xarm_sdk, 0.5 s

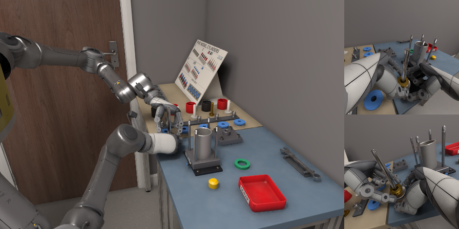R 619 51 16, 31 75 -59, 93 -38 0, 27, tips 13 19 134, 18 76 135, 7 48 68, -11 47 60. L 621 58 48, -12 -60 -79, -98 21 0, 27, tips 14 -20 134, 16 -79 136, 7 -48 73, -11 -44 66. Base. Camera 444 -740 500, 21 89 -42, 97 -24 -2
right.set_servo_cartesian([618.8, 50.9, 16.0, 179.8, -54.1, 68.0])
right.set_gripper_position(223)
right.move_thumb(13.4, 19.0, 133.9)
right.move_index(17.8, 76.5, 135.2)
right.move_middle(6.6, 48.4, 67.9)
right.move_ring(-10.6, 46.7, 60.4)
left.set_servo_cartesian([621.0, 57.7, 48.3, -179.6, -37.8, -102.1])
left.set_gripper_position(224)
left.move_thumb(13.5, -19.7, 134.1)
left.move_index(16.3, -78.9, 135.7)
left.move_middle(7.2, -47.6, 73.2)
left.move_ring(-10.8, -43.9, 66.2)
base.move(0.0, 0.0, 0.0)

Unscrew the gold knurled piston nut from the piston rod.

right.set_servo_cartesian([619.0, 50.9, 14.2, 179.5, -54.0, 68.2])
right.set_gripper_position(102)
right.move_thumb(15.4, 45.0, 127.9)
right.move_index(19.4, 52.0, 128.2)
right.move_middle(6.6, 48.2, 67.8)
right.move_ring(-10.6, 46.0, 60.7)
left.set_servo_cartesian([621.8, 58.3, 49.0, -180.3, -38.3, -115.7])
left.set_gripper_position(210)
left.move_thumb(13.5, -21.3, 134.1)
left.move_index(16.7, -78.6, 135.7)
left.move_middle(6.3, -47.1, 79.3)
left.move_ring(-10.8, -43.5, 70.7)
